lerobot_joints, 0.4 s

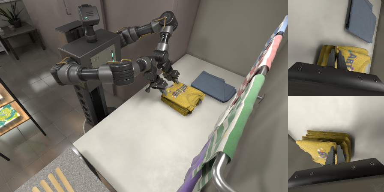R joints 108 -8 -106 95 -61 -15 107, 537 125 902, 46 28 -84, -89 13 -44, 7. L joints 121 17 -132 118 -74 -14 92, 560 282 903, 46 38 -80, 89 -13 45, 8. Torso joints 624. Base. Camera 788 -611 1649, -34 61 -72, 85 53 4
{"right_j1.pos": 108.2, "right_j2.pos": -8.4, "right_j3.pos": -105.6, "right_j4.pos": 94.7, "right_j5.pos": -60.5, "right_j6.pos": -14.7, "right_j7.pos": 107.4, "right_grip.pos": 7, "left_j1.pos": 121.2, "left_j2.pos": 17.5, "left_j3.pos": -132.5, "left_j4.pos": 118.2, "left_j5.pos": -73.7, "left_j6.pos": -14.4, "left_j7.pos": 92.1, "left_grip.pos": 7, "t1.pos": 623.7, "forward.pos": 0.0, "left.pos": 0.0, "turn_left.pos": 0.0}

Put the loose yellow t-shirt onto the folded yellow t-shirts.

{"right_j1.pos": 108.8, "right_j2.pos": -8.3, "right_j3.pos": -104.8, "right_j4.pos": 95.5, "right_j5.pos": -61.3, "right_j6.pos": -14.1, "right_j7.pos": 108.3, "right_grip.pos": 29, "left_j1.pos": 121.9, "left_j2.pos": 17.6, "left_j3.pos": -132.2, "left_j4.pos": 119.3, "left_j5.pos": -74.2, "left_j6.pos": -13.6, "left_j7.pos": 92.7, "left_grip.pos": 35, "t1.pos": 623.5, "forward.pos": 0.0, "left.pos": 0.0, "turn_left.pos": 0.0}
